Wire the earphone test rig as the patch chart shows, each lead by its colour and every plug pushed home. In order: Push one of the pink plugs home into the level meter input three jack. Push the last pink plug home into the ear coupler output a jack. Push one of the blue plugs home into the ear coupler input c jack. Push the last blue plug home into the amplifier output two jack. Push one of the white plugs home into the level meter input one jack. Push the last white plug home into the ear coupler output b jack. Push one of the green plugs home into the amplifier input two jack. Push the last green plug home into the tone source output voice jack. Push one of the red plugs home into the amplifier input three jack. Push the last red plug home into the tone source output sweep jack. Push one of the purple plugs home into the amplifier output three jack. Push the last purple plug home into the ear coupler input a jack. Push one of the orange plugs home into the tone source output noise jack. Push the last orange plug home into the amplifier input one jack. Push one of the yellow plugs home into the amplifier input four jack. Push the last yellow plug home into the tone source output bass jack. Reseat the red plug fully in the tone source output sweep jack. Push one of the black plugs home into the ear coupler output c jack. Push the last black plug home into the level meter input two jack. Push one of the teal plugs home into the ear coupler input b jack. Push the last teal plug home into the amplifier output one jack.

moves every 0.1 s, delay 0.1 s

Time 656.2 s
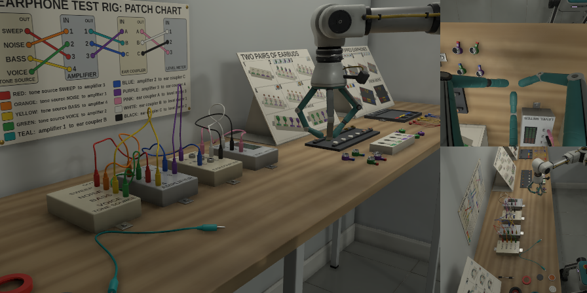C514 R561566506504600502407505464022t500483668i515509667m485508667e648491477

R454489446500503497500
R453489447501503497500
R454489447501503497500
R454490447501503497500
R454493447501503497500e446491504
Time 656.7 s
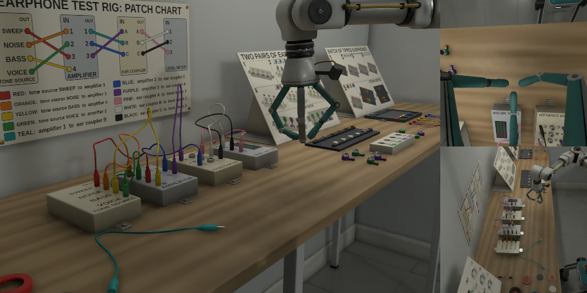C514 R543562485509600503406509468022t500483668i515509667m485508667e631487481

R454497447500503497500e445493502
R455501448501503497500e442493499
R456505448e443498497
R456507448501502497500e442499494
R456508449500503498500e441502491
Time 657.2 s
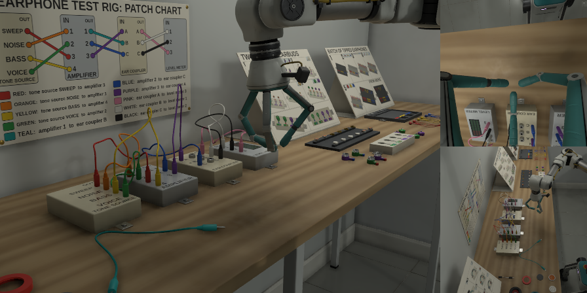C514 R525562465513599504405514472022t500483668i515509667m485508667e608484481

R455508449501503497500e439501487
R455509449501503498500e439503484
R456509448501503497500e438503480
R456509448e440505477
R456509449501503498500e442504474
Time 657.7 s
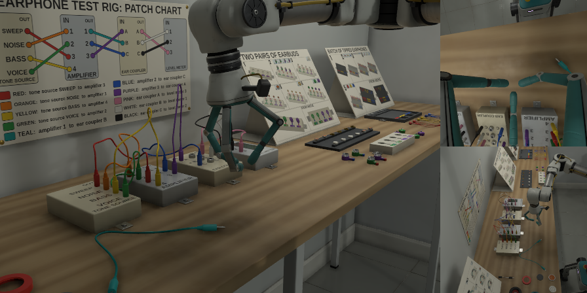C514 R508566446518598504405518476022t500483668i515509667m485508667e583484476

R456508450501503498500
R460508454501503498500
R465507459500502498500
R473505468
R482503477500501499500
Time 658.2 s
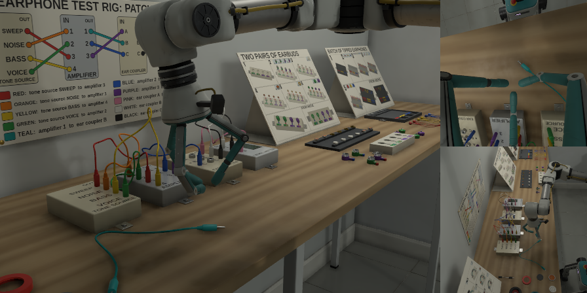C514 R492569428522598504405522480022t500483668i515509667m485508667e561486465

R490501486
hold
hold
hold
hold
R501502498500501501500
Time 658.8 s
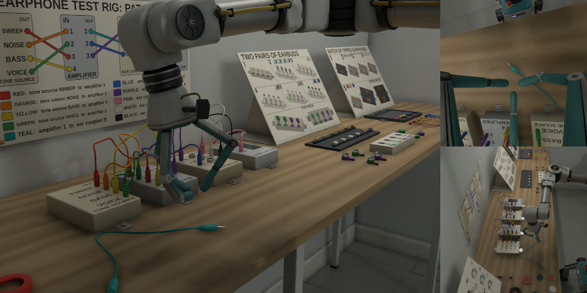C514 R489570423522597504405523480022t500483668i515509667m485508667e555487461

R503505497500503501500
R507512495501505500500
R510518493501507500500
R512523491500509500500
R513525491500510500500e506512505
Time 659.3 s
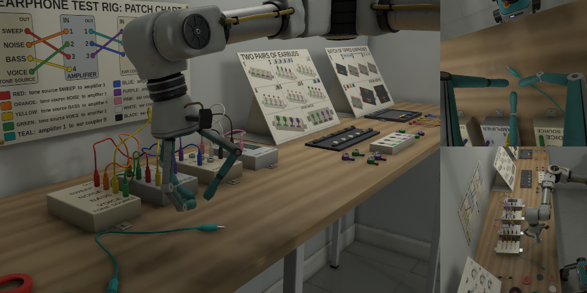C514 R491574422522597504404522486022t500483668i515509667m485508667e555489461

R512525492500509500500
R509523494500507500500
R506519495
R503514497
R501509498
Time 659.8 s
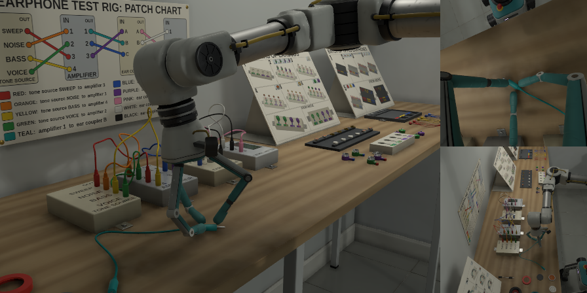C514 R495583420522597501403522495022t500483667i515509667m485508667e557494463

R501506499
R500505499
hold
Rt500499502
Rt500499503
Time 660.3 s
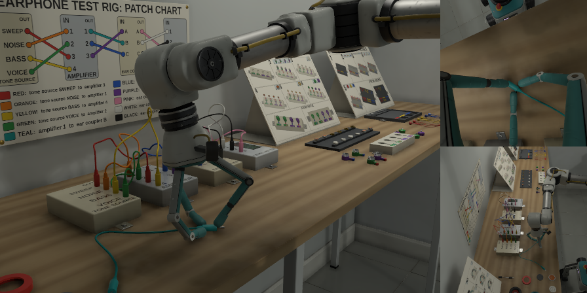C514 R495584420522598501403522496022t500483666i515509667m485508667e557495463

hold
hold
Rt500498502i496498500m504498500
hold
Ri496498500m504498500
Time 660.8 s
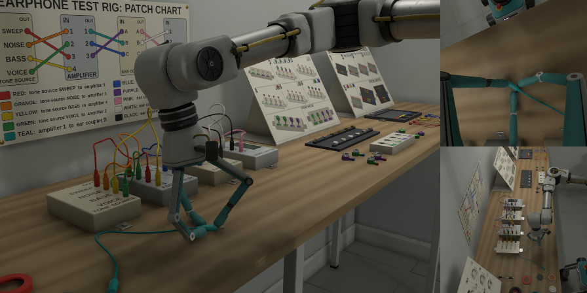C514 R495584420522597501403522496019t500482666i513508667m487507667e557495463

Ri496497500m504498500
Rt500498502i496497500m504498500
Rt500500501i499499499m502499499
Rt500503499i496499497m504498497
hold
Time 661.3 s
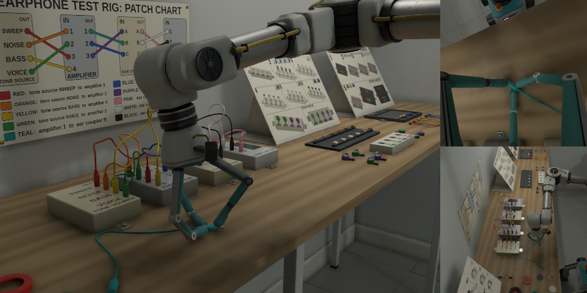C514 R494584420522597501403522496015t500481666i510505667m490505667e557495463

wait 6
R501501499t500501501i497498498
R501498499
R500492499
R500483499
R499470499500501501500t500502500i496498498m504498498
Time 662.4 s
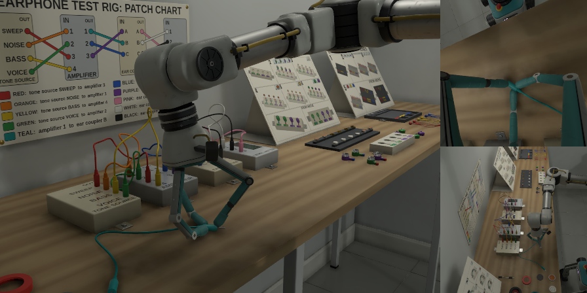C514 R495584420522597501403522496014t500482665i510505666m490505667e557495463

R498458499500502502500t500503499i495498498m505498498
R497447499501503502500m506498497e505471502
R497440499501503502500t500504498i494497497m506497497e505467501
R498435499500503502500i493497496m507497496e507464501
R500433499500504502500t500505497i492496496
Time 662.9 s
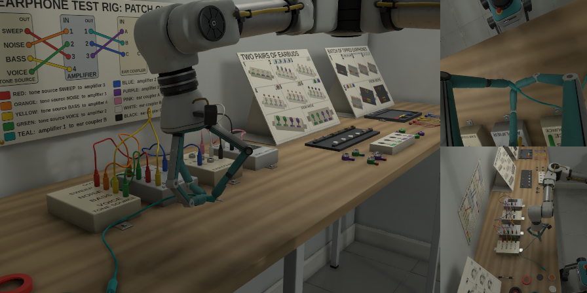C514 R494569420520598501402520498013t500483666i510505666m491505666e559486464

R502432500500505503500t500506497i491496495m508496495
R504432499500505503500m509496495
R507433500500505503500t500507496i490495494m510495494
R511434501500505503500e517466501
R514436502500505503500t500508496i489494494m511494494
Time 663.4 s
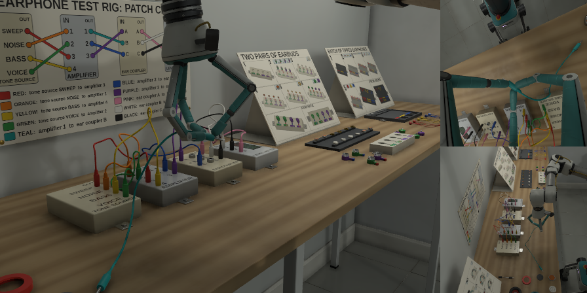C514 R494540420515599500401515505012t500484665i510505666m491505666e565470464

R518437503501505503500
R520441503501504503500e525468502
R521445504501504502500e528462499
R521451504500504502500e529465499
R521456504e526471499
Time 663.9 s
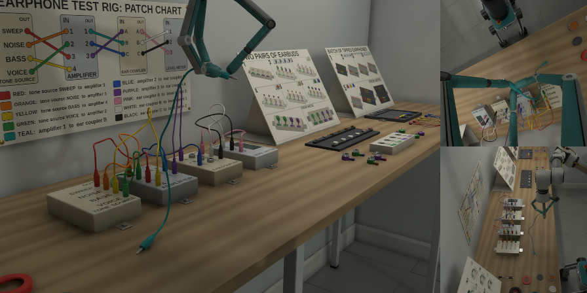C514 R500519422511599500401511510012t500484665i510505666m491504666e572459465

R520464504500503501500
R518469504500502501500
R516475502500502501500
R513479502500502501500
R511485501e514492501
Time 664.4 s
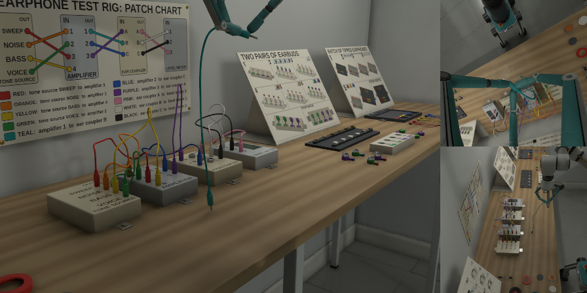C514 R508505424509600499401509514012t500484665i510505666m491504666e581450465

R508489501e511491499
R505492500
hold
hold
hold
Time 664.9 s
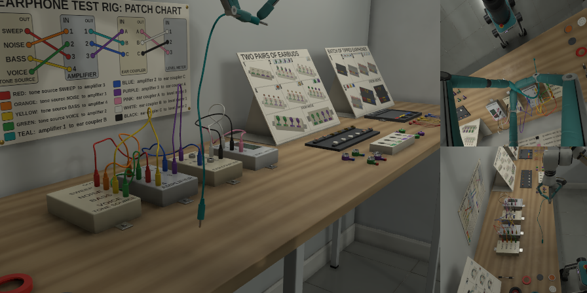C514 R511501424509600499402509515012t500484665i510505666m491504666e585447464

hold
hold
Rt500509495i488495493m511495494
hold
hold
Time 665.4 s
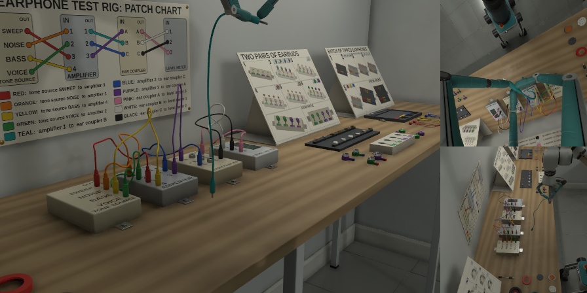C514 R511501425509600499402509515012t500484665i509505666m491505666e585447464

hold
hold
hold
hold
hold
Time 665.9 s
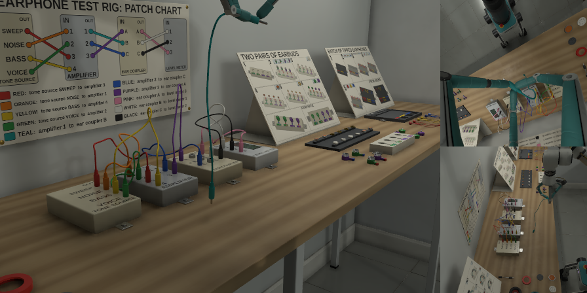C514 R511501425509600499402509515012t500484665i509505666m491505666e585447464

hold
hold
hold
hold
hold
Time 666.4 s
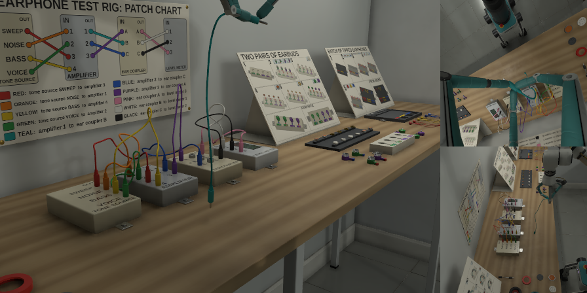C514 R511501425509600499402509515012t500484665i509505666m491505666e585447464

hold
hold
hold
hold
hold
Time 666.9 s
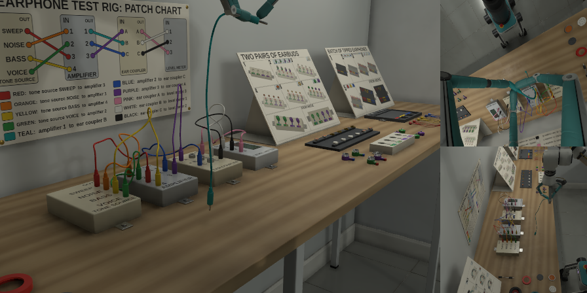C514 R511501425509600499402509515012t500484665i509505666m491505666e585447464

hold
hold
hold
hold
hold
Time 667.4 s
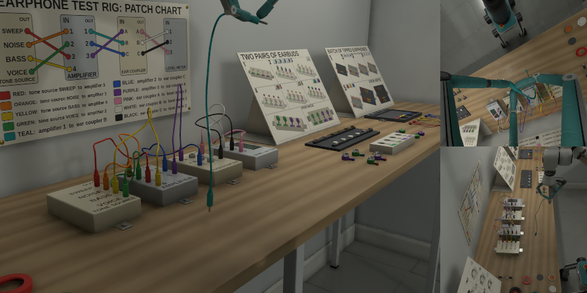C514 R511501425509600499402509515012t500484665i509505666m491505666e585447464

hold
hold
hold
hold
hold
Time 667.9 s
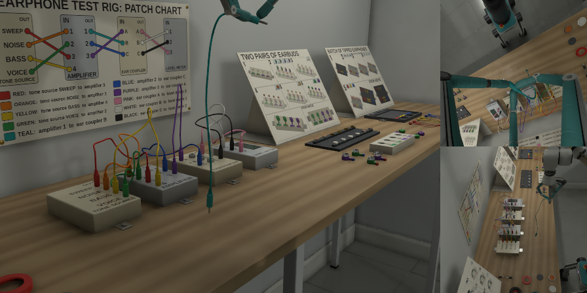C514 R511501425509600499402509515012t500484665i509505666m491505666e585447464

hold
hold
Rm512496494
Rt500509495i487494493m513495494
R501501498500500501500t500510494i486493491m514494492
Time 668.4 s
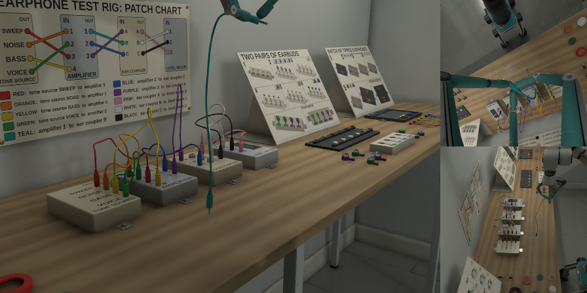C514 R511501425509600499402509515012t500484665i509505666m491505666e585447464

R502505497i485493491
R503511497501500502500
R504518498501500504500
R503526501501500506500
R501533504501500509500
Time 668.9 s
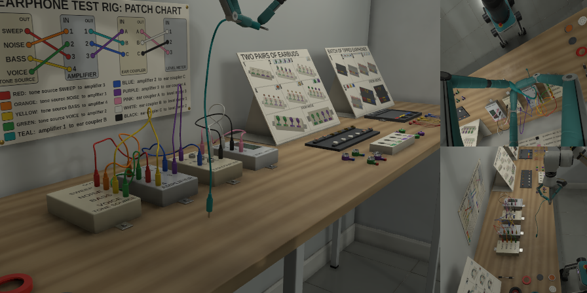C514 R511505424506600500401506515012t500484665i509505666m491505666e587449467

R499538510501500511500
R496541514502500513500e525526519
R493541521502500514500e529529520
R491540528503500515500e533531520
R489539536503500516500
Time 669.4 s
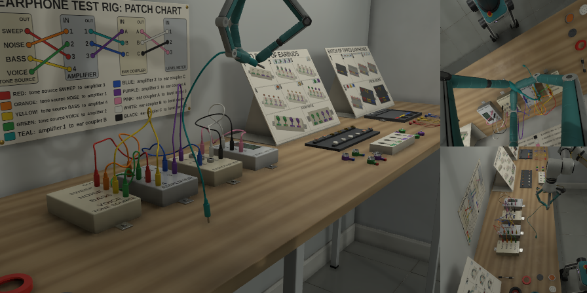C514 R510518429493600501402492516012t500484665i509505666m491505666e594457472

R487538543503500517500
R486538547503500518500
R485538549503500518500
R484537550503500518500
R483535550503500517500e535537508
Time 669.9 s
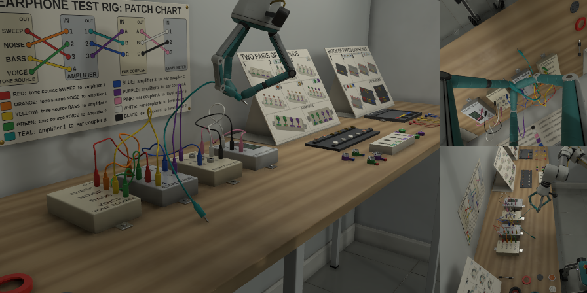C514 R502535448468595505406468515012t500484665i509505666m491505666e611475480

R481532550503500515500e531532506
R480528550503500514500e521527503
R478524550502500512500
R476521551502500510500
R475519551502500508500
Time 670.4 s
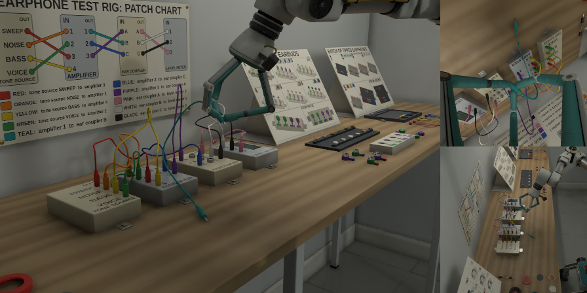C514 R494546466452588507413452514012t500484665i509505666m491505666e618483482

R475518551502500507500
R476518547502501507500
R477519542502501507500e492512501
R480522532
R483525523501500504500
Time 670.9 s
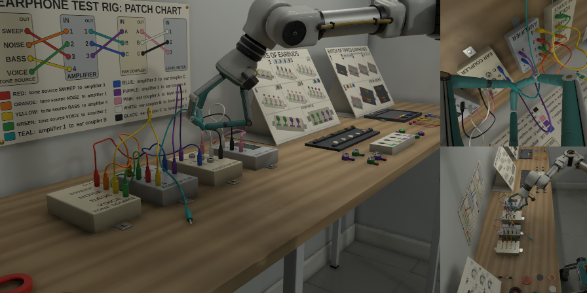C514 R484553486444583509419444513012t500484665i509505666m491505666e616490482

R488527513
R492528505
R493524498
R494520494
R494513492
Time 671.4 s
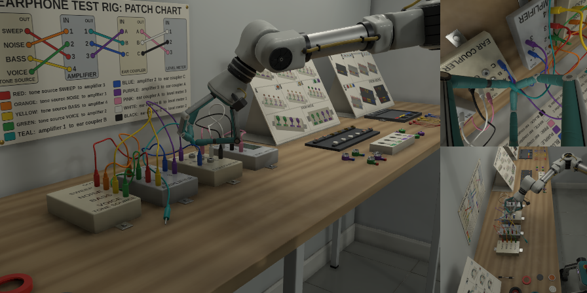C514 R478565492442581509420441513011t500484665i509505666m491505666e612495482

R496509492
R497504494t500511495i485491491m515491491
hold
R499500497
hold
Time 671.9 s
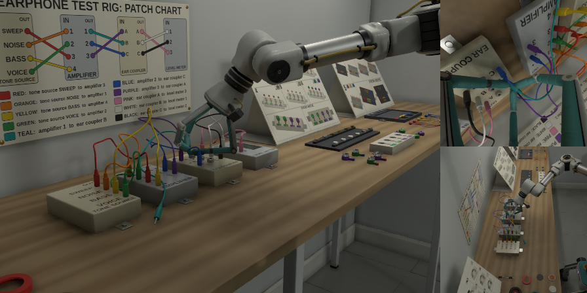C514 R477568491441581509421441513011t500484665i509505666m491504666e610497482

hold
hold
hold
hold
hold
